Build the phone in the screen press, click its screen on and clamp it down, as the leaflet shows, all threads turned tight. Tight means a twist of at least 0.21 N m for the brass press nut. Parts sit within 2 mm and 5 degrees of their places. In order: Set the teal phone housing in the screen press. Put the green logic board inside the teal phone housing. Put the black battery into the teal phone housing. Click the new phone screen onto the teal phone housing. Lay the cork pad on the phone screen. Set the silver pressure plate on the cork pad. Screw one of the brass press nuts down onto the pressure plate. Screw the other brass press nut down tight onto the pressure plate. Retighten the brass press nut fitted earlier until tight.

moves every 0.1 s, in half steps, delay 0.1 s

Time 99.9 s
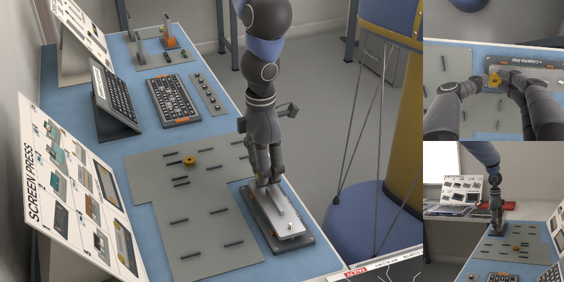C535 R518661448500600500530500405017t500479675i515518677m485520677e495538548

Rt500507497i500495498m500494498
Rt500499500i500501500m500501500
Rt500498500i500502500m500502500
Rt500498500i500502500m500502500
hold
R503496499i500501500
R503482499e508472496
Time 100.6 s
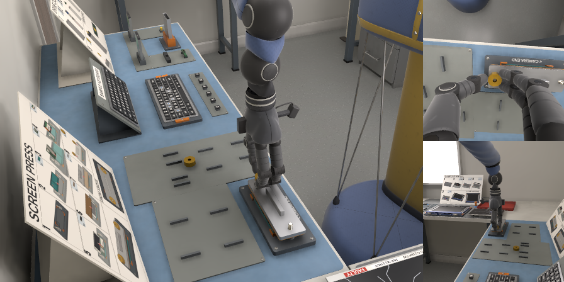C535 R518661448500600500529500404023t500476676i515521677m485523678e495538548

R503470499e513448494
R503474499t500501500
Rt500499500i500502500m500501500
Ri500503500
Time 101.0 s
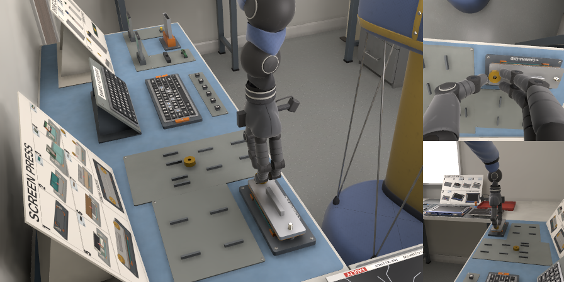C535 R518656448500600500529500404023t500477675i515521677m485523678e497531548

Rt500498501m500502500
Rt500498501
hold
R502492501499498502500t500497500i500503500m500503500
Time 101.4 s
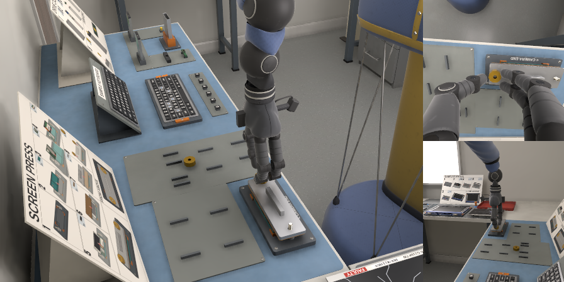C535 R517657448500600500529500404028t500475676i515524678m485525678e497531548

R498484503498494503500t500497500
R489478510494484506500
R476476518490470508500
R461482530486456515500
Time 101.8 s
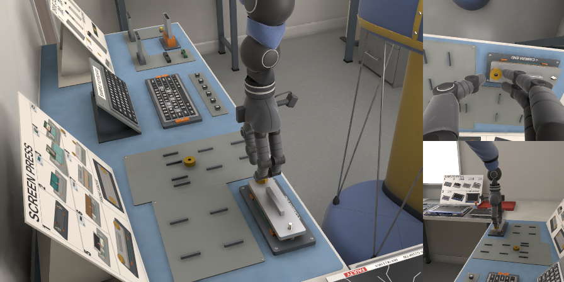C535 R515654450497600496538498407033t500472676i515527678m485527678e495527553

R451492537481440521500e470466578
R445502543481428528500e472470580
R445504540487422534500e477470576
R445506540494420534500e484476561
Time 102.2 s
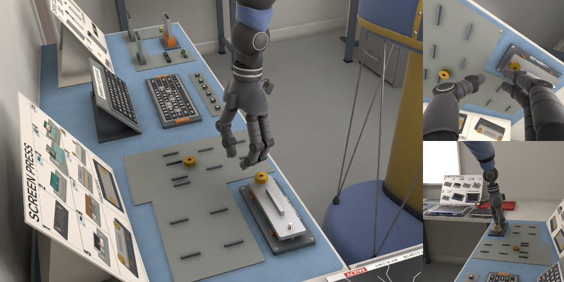C535 R504653458485597480577498436033t500472676i515527678m485527678e490519570

R445504536506420530500e492472545
R445504536517420525500e499470531
R446504534526422515500e506474509
R445504533533424505500e513474492
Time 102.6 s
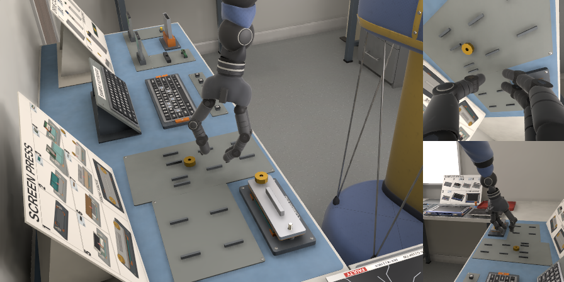C535 R491654466480595475598519492033t500471676i515527678m485527678e490512576

R443506532535424497500e516478475
R446510531534428491500e512498467
R456516524528440490500e494536480
R469522518522450488500e484564485
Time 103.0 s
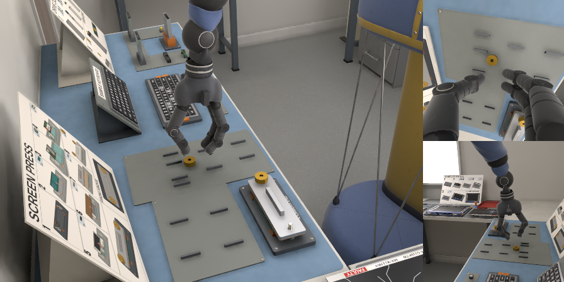C535 R479657473493599492586510549033t500471676i515527678m485527678e491511572

R483522511514466490500e485560486
R493516503508480496500e493540486
Re498520489
hold
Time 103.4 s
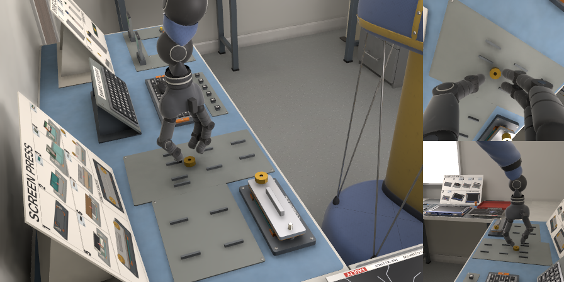C535 R475661476500600500573500568033t500471676i515527678m485527678e489519570

hold
R503498499500500500500
R503502499e497520501
R502514501500502500500e489542505
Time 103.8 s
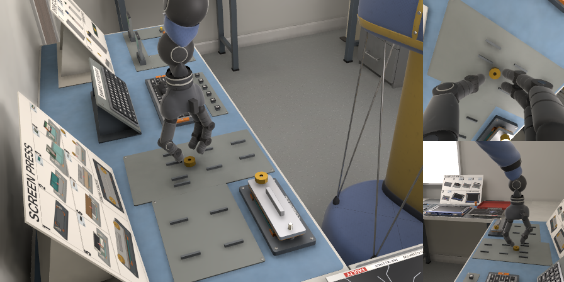C535 R475661476500600500573500568033t500471676i515527678m485527678e489520571

R501524503e486552503
R499524502500502500500e489540502
R502520501
R503514499
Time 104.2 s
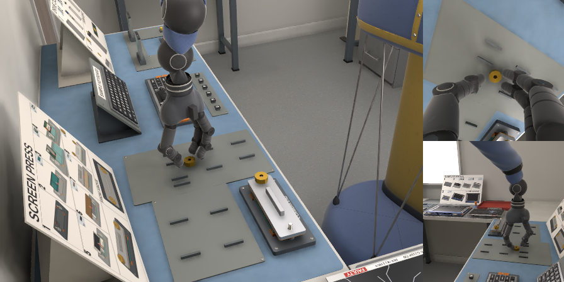C535 R475667476501600500574500567033t500471676i515527678m485527678e487528572

R503508499
hold
hold
hold
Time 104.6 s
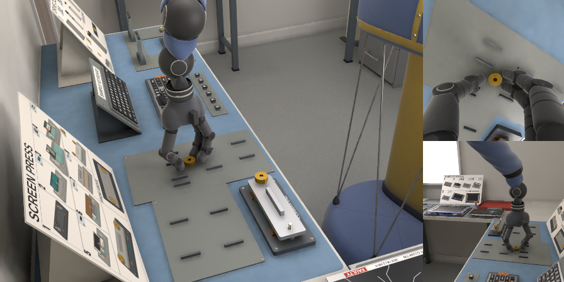C535 R475669476500600500574500567033t500471676i515527678m485527678e487529571

R503498499t500505500i500496500m500496500
hold
Rm500496500
Rt500504500i500496500m500496500
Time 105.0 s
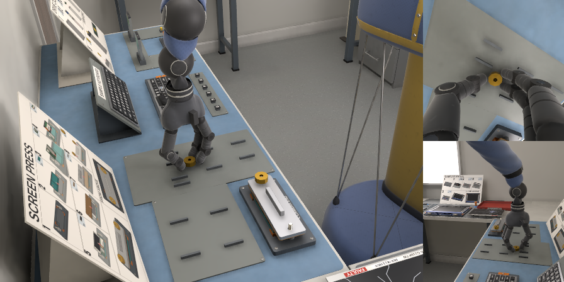C535 R475669476500600500574500567026t500476676i515524678m485524678e487529571

Ri500496500m500496500
Rt500501500i500500501m500499500
Rt500511495i500492497m500492497
Rt500521491i500485494m500485494
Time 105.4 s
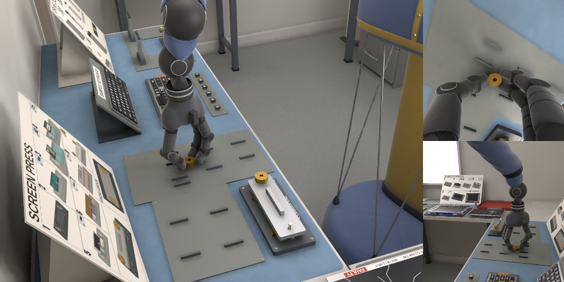C535 R475669476500600500574500567021t500478676i515522678m485521678e487529571

R503494499500498500500t500522490i500483493m500484494
R505480496500492500500i500483494
R511464491500484500500t500520492
R523452477502470501500t500519492m500485495
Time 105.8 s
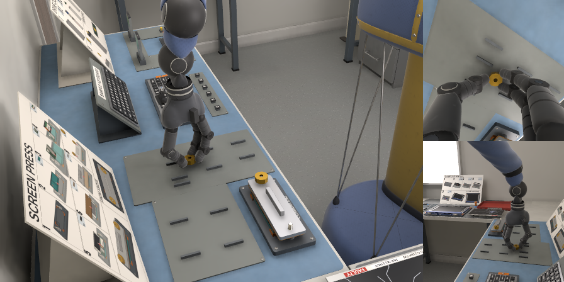C535 R476665475500600500570500572018t500480675i515521677m485520677e488526571

R534448463502454501500
R548460445500440500500
R556472436500428500500t500518493
R559482431500420500500i500484494m500486495e534492434
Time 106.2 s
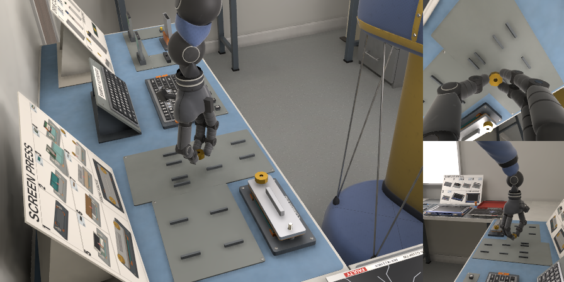C535 R485657464500600500532500595018t500480675i515521677m485520677e495517560

R561486430500414500500e536496435
R562490431498408499500t500517493e546486427
R562488431498404499500i500485494m500487495
R563488429500402500500i500485495m500487496
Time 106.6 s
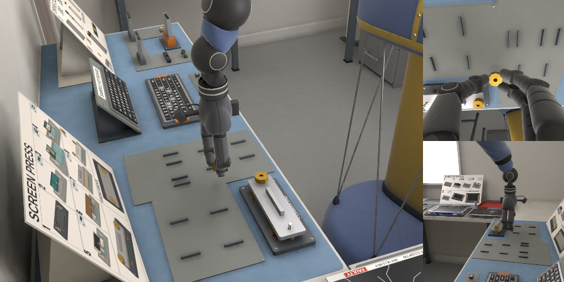C535 R498655449500600500464500593018t500480675i515521677m485520677e505513545

R562488431500402500500t500516494i500486495m500488496
R562488431498402499500
R559488431498404499500
R558488433498410499500e558502438
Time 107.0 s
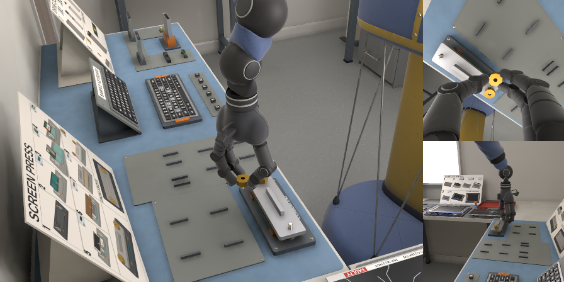C535 R511653433500600500410500544018t500480676i515521677m485520677e520507529

R561488432500414500500e553510444
R559490431499420502500t500515494i500487495m500489496e541528448
R558492433497426501500e537532450
R551504445498436499500t500514494e540526454
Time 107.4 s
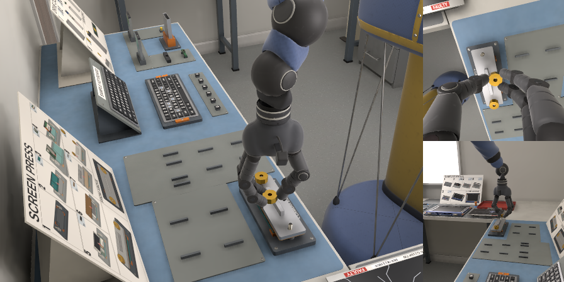C535 R524651418500600500401500483018t500480676i515521677m485520677e530510517

R541512455500448500500
R528518473500466500500
R514516485498480499500
R504508498498490499500
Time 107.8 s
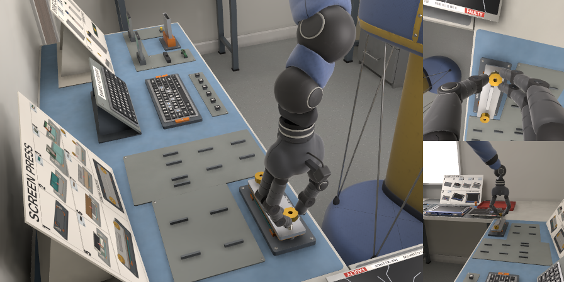C535 R530655411500600500410500456018t500480676i515521677m485520677e538513510

R501500503
R502496504499500502500
hold
hold
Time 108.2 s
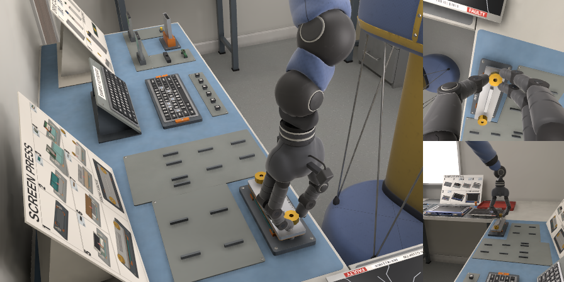C535 R530655411500600500411500454018t500480676i515521677m485520677e538513510

R502498501
hold
R501500503
hold
hold
